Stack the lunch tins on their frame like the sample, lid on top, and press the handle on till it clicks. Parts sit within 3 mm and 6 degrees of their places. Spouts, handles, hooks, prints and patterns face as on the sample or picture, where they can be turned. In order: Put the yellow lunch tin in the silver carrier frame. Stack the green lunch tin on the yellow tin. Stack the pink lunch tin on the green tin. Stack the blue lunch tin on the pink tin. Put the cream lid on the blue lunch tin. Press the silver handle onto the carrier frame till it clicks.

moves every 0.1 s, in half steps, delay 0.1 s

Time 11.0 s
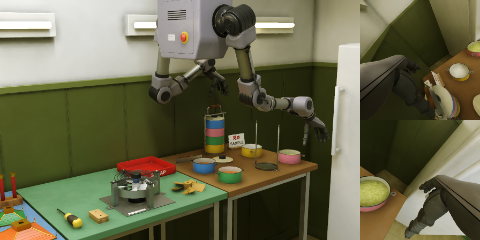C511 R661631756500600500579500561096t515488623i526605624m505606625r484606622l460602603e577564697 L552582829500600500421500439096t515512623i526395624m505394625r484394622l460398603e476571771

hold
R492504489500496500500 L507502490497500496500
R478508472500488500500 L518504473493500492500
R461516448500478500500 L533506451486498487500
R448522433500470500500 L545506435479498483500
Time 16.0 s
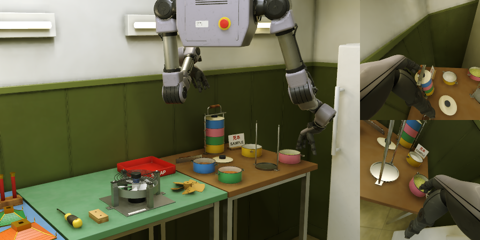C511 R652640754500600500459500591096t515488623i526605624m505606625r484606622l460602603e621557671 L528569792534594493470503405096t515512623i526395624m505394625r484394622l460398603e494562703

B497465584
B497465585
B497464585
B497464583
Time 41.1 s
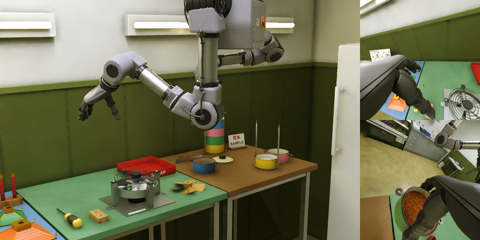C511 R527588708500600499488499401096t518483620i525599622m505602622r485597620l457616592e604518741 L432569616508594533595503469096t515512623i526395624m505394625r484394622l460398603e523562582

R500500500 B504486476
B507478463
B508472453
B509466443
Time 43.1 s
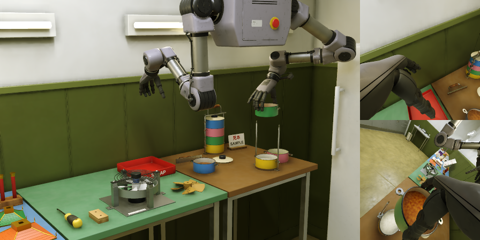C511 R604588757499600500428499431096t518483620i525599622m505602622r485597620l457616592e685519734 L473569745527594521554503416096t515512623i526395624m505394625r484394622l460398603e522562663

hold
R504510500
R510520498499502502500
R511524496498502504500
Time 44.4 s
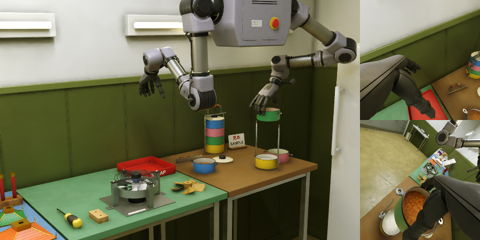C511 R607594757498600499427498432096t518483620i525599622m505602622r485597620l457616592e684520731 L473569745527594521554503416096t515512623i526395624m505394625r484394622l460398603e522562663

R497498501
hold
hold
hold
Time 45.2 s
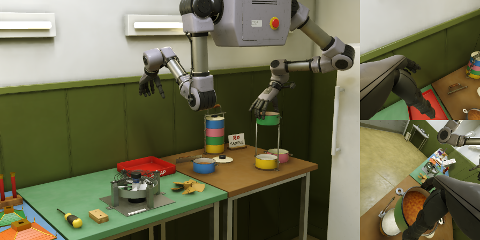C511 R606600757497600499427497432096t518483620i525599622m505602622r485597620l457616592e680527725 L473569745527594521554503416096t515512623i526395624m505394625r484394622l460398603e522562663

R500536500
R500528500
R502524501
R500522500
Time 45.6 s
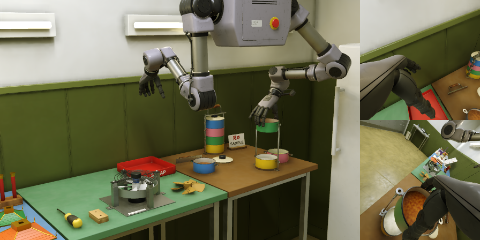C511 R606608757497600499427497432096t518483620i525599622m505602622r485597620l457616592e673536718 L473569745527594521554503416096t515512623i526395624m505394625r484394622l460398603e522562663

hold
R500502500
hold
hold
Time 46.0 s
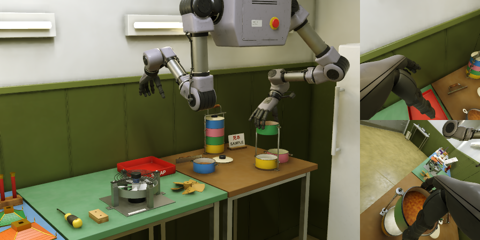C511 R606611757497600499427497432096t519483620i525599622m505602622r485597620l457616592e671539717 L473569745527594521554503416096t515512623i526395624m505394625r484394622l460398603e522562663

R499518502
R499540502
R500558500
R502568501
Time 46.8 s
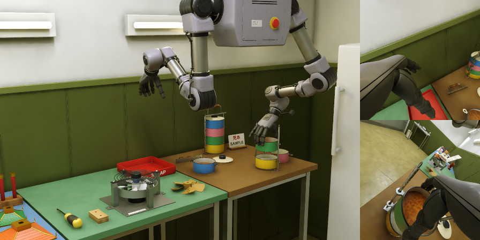C511 R607633757497600499427497432096t519483620i525599622m505602622r485597620l457616592e656550712 L473569745527594521554503416096t515512623i526395624m505394625r484394622l460398603e522562663

R500540500
R500524500
R500510500
hold
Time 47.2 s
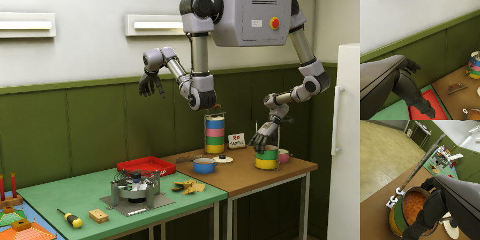C511 R606642757497600499427497432096t519483620i525599622m505602622r485597620l457616592e649553713 L473569745527594521554503416096t515512623i526395624m505394625r484394622l460398603e522562663

hold
hold
R500500500
R499502502
R499504502
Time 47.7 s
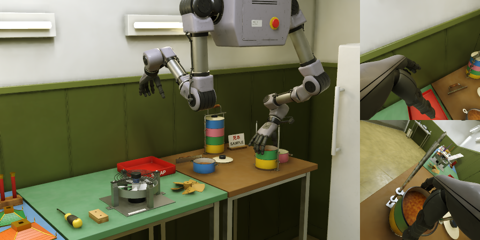C511 R606642757497600499427497432096t519483620i525599622m505602622r485597620l457616592e649553713 L473569745527594521554503416096t515512623i526395624m505394625r484394622l460398603e522562663

R500498500
hold
hold
hold
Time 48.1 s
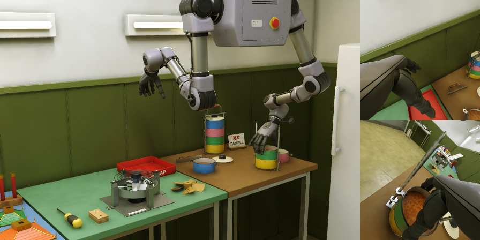C511 R606642757497600499427497432096t519483620i525599622m505602622r485597620l457616592e649553713 L473569745527594521554503416096t515512623i526395624m505394625r484394622l460398603e522562663

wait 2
Rt499504501i499495501m500497500r501494501
Rt500501500i500498500m500499500r500498500
R500498500t500499500i500501500m500501500r500501500
R500494500l500501499
R500474500t500500499i500501500m500501500r500501500
R500452500t500500499i500501500m500501500r500501500l500502498
R502426501t500497499i500503500m500503500r500503500l499503497
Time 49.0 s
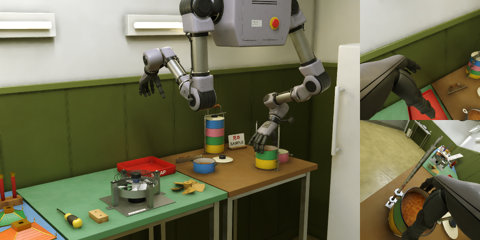C511 R606639757497600499427497432096t519481620i526601622m505604622r485598620l457617592e650553712 L473569745527594521554503416096t515512623i526395624m505394625r484394622l460398603e522562663

R504406502t499492498i500505501m500507501r499507500l499506494
R505396507498498499500t498490495i500503502m500511497r499512498l498507492
R510400516498494499500t497491493i501508498m500510496r499515495
R527416540500486500500t498496495i501509496m500506497l499503496
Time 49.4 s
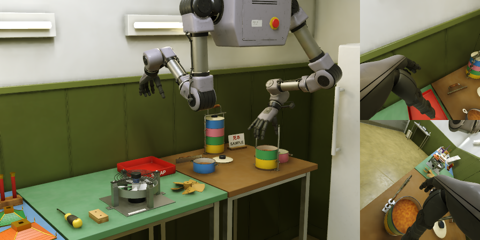C511 R607620758497600499427498431096t518473617i526606623m505611622r484606620l456622585e663545713 L473569745527594521554503416096t515512623i526395624m505394625r484394622l460398603e522562663

R545440564501478498500t498500498i501509495
R554460582501472498500t499501501i500504497
R559474589499468497500t499501502i500501499l500499501
R560492587499470497500t500502503l500498502
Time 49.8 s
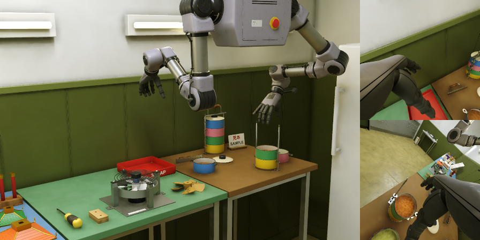C511 R615606770499600500439499421096t515470612i527615618m505617619r483616616l455625581e675532732 L473569745527594521554503416096t515512623i526395624m505394625r484394622l460398603e522562662

R555512580501472498500t500502502l500498502
R539550557501480498500l500498502
R520586528501490498500t500502501l500498503
R505606507t500504502l501498504
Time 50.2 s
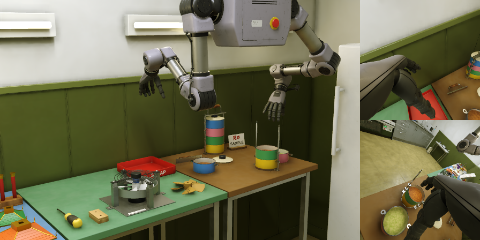C511 R627609787499600500456499410096t515472615i527615618m505617619r483617616l456623584e668537742 L473569746527594521554503416096t515512623i526395624m505394625r484394622l460398603e522561663

R500602500
R497582496t500503501l501498503
R497558496t500502500l500498502
R499532497l500498502
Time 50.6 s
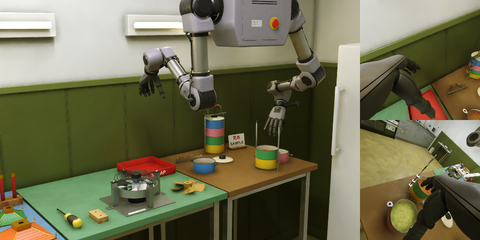C511 R628629788499600499457499410096t515476617i527615618m505617619r483617616l456620589e651549741 L473569745527594521554503416096t515512623i526395624m505394625r484394622l460398603e522561663

hold
Rl500498502
Rl500498502
R500504500l501498502
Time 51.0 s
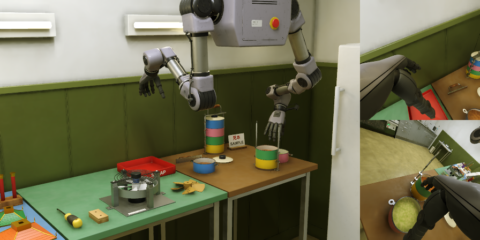C511 R628633788500600500457500410096t516478618i527615618m505617619r483617616l457617591e648550741 L473569745527594521554503416096t515512623i526395624m505394625r484394622l460398603e522562663

R500520500l501498502
R500536500l501497502
R498548499l501497503
R500554500
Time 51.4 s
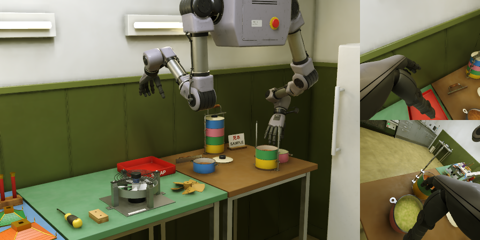C511 R628639788500600500457500410096t516478618i527615618m505617619r483617616l458614594e645551743 L473569745527594521554503416096t515512623i526395624m505394625r484394622l460398603e522562663

R500554500l501498502
R500554500
R500548500
R499534502
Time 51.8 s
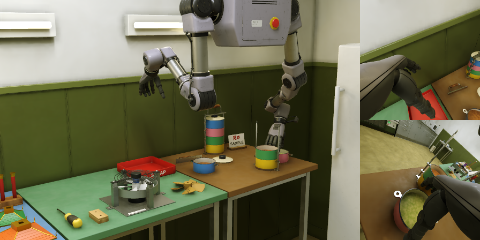C511 R628651788500600500457499410096t516478618i527615618m505617619r483617616l458612596e634553749 L473569745527594521554503416096t515512623i526395624m505394625r484394622l460398603e522562663

R500518500
R500506500
hold
hold
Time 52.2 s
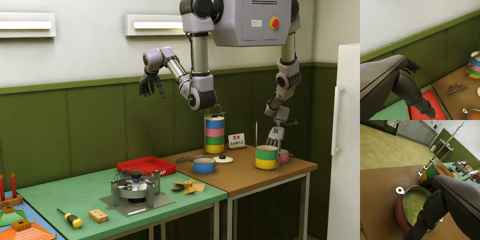C511 R628654788500600500457500410096t516478618i527615618m505617619r483617616l458612596e628552754 L473569745527594521554503416096t515512623i526395624m505394625r484394622l460398603e522562663

hold
hold
R503500499
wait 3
Rt500502502i499494503m500493503r501491503
Rt501510505i499491503m500490502
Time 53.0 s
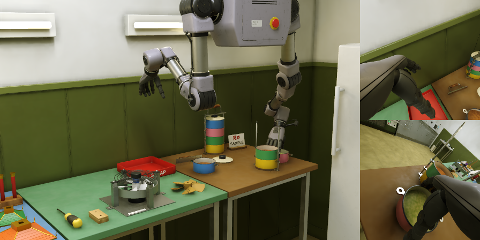C511 R628654788500600500457500410096t516478618i527615618m505617619r483617616l458612596e628552754 L473569745527594521554503416096t515512623i526395624m505394625r484394622l460398603e522562663

Ri499491503m500490502r501490503
Ri499490503m500491502r501490502
Ri499490502m500492502r501490502
Rt500501500i499490502m500492501r501490502
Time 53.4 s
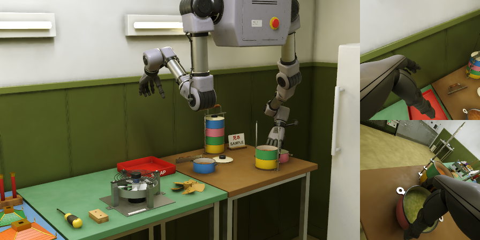C511 R628654788500600500457500410096t516485622i526606622m505608621r484604619l458612596e628552754 L473569745527594521554503416096t515512623i526395624m505394625r484394622l460398603e522562663

Rt500503501i499490502m500495501r501490501
Rt500505501i499490501m500498500r501490501
Ri499490501r501490501
Rt498505501
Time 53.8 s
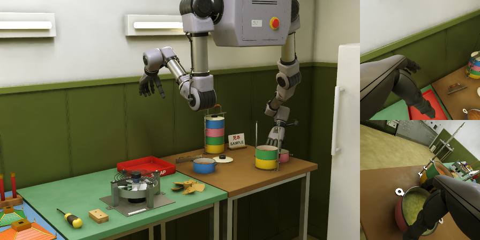C511 R628654788500600500457500410096t517482620i525600623m505604622r485598620l458612596e628552754 L473569746527594521554503416096t515512623i526395624m505394625r484394622l460398603e522562663

hold
hold
R500480500
R500454500
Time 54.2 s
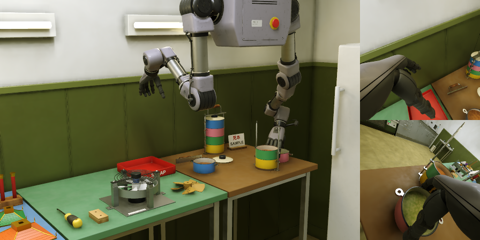C511 R628654788500600500457500410096t517482620i525599623m505603622r485597621l458612596e628552754 L473569746527594521554503416096t515512623i526395624m505394625r484394622l460398603e522562663

R502430501
R499410502
R499400502
R500396500
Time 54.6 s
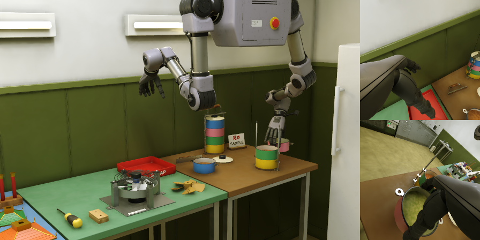C511 R628637788501600500457500410096t517482620i525599623m505603622r485597621l458612596e643552743 L473569745527594521554503416096t515512623i526395624m505394625r484394622l460398603e522562663

R495398493500504500500
R487406485500508500500
R475412468499512502500
R465422454499516502500m500498500
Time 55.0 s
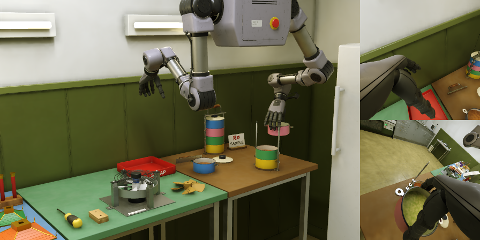C511 R626616785502600501454501411096t517482620i525599623m505603622r485597621l458612596e661543739 L473569745527594521554503416096t515512623i526395624m505394625r484394622l460398603e522562662

R459430442499520502500m500497500
R455436441499524502500m500495501
R455436438499526502500m500495501
R451438436498526504500m500495501
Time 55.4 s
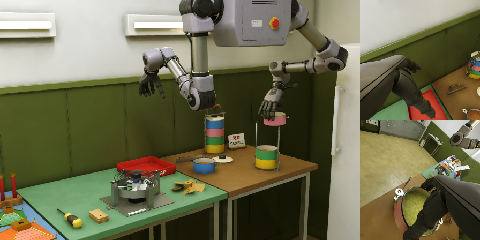C511 R617601772502600500441501419096t517482620i525599623m505602622r485596621l458612596e677529736 L473569745527594521554503416096t515512623i526395624m505394625r484394622l460398603e522562662

R453446437498524504500
R455458441499522502500
R470490461501516503500
R483518481501508503500
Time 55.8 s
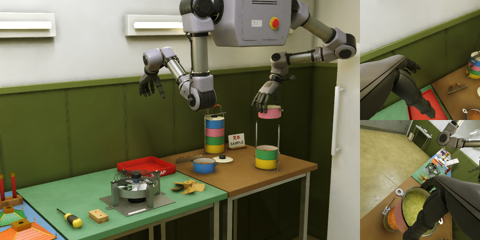C511 R608591758501600499428500430096t517482620i525599623m505602623r485596621l458612596e686516737 L473569745527594521554503416096t515512623i526395624m505394625r484394622l460398603e522562663

R492518494
R497506501
R503500504500500500500
R500500500
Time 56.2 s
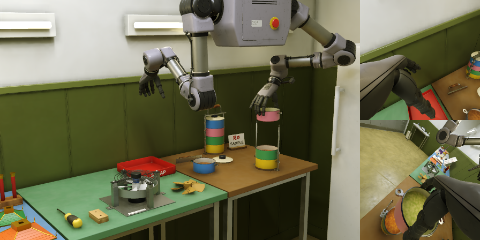C511 R606594757500600500427500432096t517482620i525599623m505602623r485596621l458612596e683523729 L473569746527594521554503416096t515512623i526395624m505394625r484394622l460398603e522562663

hold
R499502502
R500522500
R501544498499500502500
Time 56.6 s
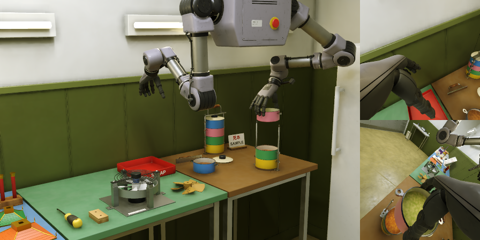C511 R606595757500600500427500432096t517482620i525599623m505602623r485596621l458612596e683523729 L473569746527594521554503416096t515512623i526395624m505394625r484394622l460398603e522562663

R499550497
R500542500499500502500
R500534500
R502528501
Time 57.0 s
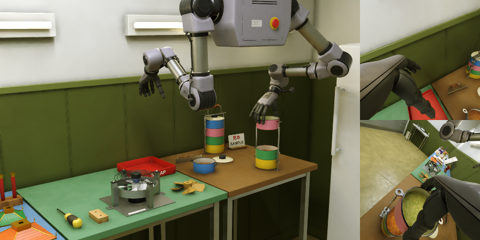C511 R606605757499600498427498432096t517482620i525598623m505602623r485596621l458612596e675534720 L473569745527594521554503416096t515512623i526395624m505394625r484394622l460398603e522562663

R500524500
R499520502
R500512500
hold
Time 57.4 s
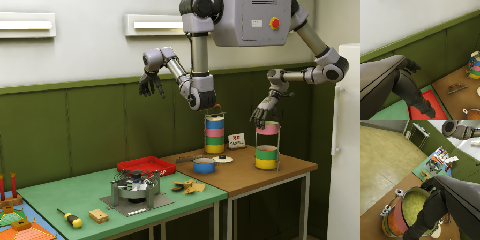C511 R606610757499600498427498432096t517482620i525598623m505602623r485596621l458612596e670539716 L473569745527594521554503416096t515512623i526395624m505394625r484394622l460398603e522562663

hold
hold
R500516500
R500536500
R500552500
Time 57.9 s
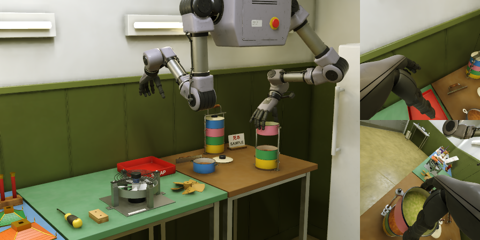C511 R606612757499600499427498432096t517482620i525599623m505602623r485596621l458612596e668541715 L473569746527594521554503416096t515512623i526395624m505394625r484394622l460398603e522561663

R500558500
R500558500
R500550500
R502534501
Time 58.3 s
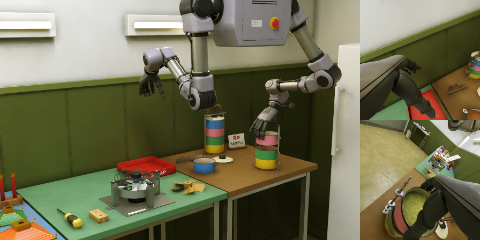C511 R606625756499600498427498432096t517482620i525598623m505602623r485596621l458612596e659547712 L473569745527594521554503416096t515512623i526395624m505394625r484394622l460398603e522562663

R500520500
R500508500
hold
hold
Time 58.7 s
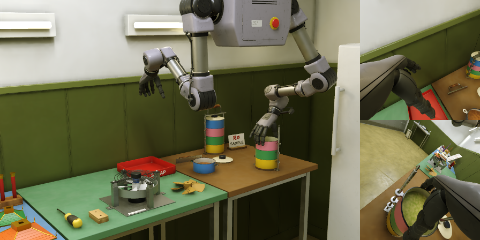C511 R606630756499600498427498432096t517481620i525598623m505602623r485596621l458612596e655550711 L473569745527594521554503416096t515512623i526395624m505394625r484394622l460398603e522561663

Rt499504501i499494501m500497500r501494500
Rt500501500i500498500m500499500r500498500
R502498501t500499500i500501500m500501500r500501500
R500494500l500501499
R499476502t500500499i500501500m500501500r500501500l500502499
R497454501t500500499i500501500m500501500r500501500
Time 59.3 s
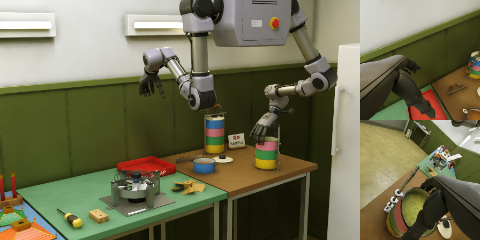C511 R606629756499600499426498432096t517479619i525600623m505603623r485598621l458612596e656549711 L473569745527594521554503416096t515512623i526395624m505394625r484394622l460398603e522562663

R492428503501502498500t500497498i500503500m500503500r500503500l499503497
R485410504t499493497i501506500m500507500r499507500l499505495
R482404505t499491496i501508500m500512497r499513498l498507493
R479408506500502500500t498490493i501511496m500512495r498516494l498508491
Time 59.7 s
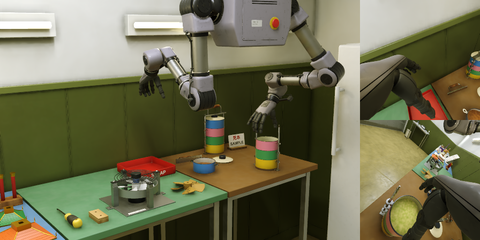C511 R604612757500600499426499433096t517477618i526605623m505608623r484603621l457617592e664544713 L473569745527594521554503416096t515512623i526395624m505394625r484394622l460398603e522562663

R482424505t498487490i502514491m500511493r499512494l498507491
R488448503t499489491i501511492r499510493
R493474501t499493493
R497492501t500500499i500502499l500502498
